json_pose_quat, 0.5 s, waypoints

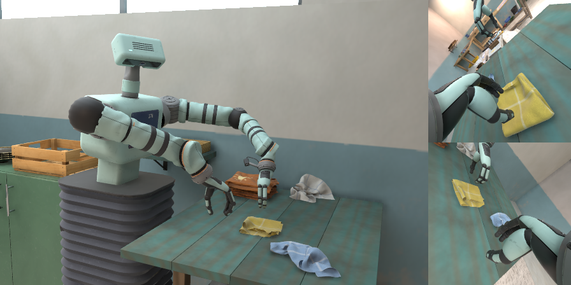R 499 -219 933, 0 0 -100, 83 55 0, 31, tips 13 18 105, 18 61 105, 3 61 106. L 551 61 887, 1 0 -100, -28 96 -1, 39, tips 13 -13 104, 18 -65 105, 3 -65 105. Base. Camera 920 -1264 1324, -38 91 -16, 92 39 3
{"right": {"position": [0.499, -0.219, 0.933], "rotation": [0.000, -0.473, -0.881, -0.002], "gripper": 0.031, "thumb": [0.013, 0.018, 0.105], "index": [0.018, 0.061, 0.105], "middle": [0.003, 0.061, 0.106]}, "left": {"position": [0.551, 0.061, 0.887], "rotation": [0.004, -0.140, 0.990, -0.002], "gripper": 0.039, "thumb": [0.013, -0.013, 0.104], "index": [0.018, -0.065, 0.105], "middle": [0.003, -0.065, 0.105]}, "base": [0.000, 0.000, 0.000]}

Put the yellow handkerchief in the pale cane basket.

{"right": {"gripper": 0.030, "thumb": [0.013, 0.017, 0.104]}, "left": {"position": [0.532, 0.048, 0.878], "rotation": [0.004, -0.408, 0.913, -0.013], "thumb": [0.013, -0.013, 0.105], "index": [0.018, -0.064, 0.105]}}
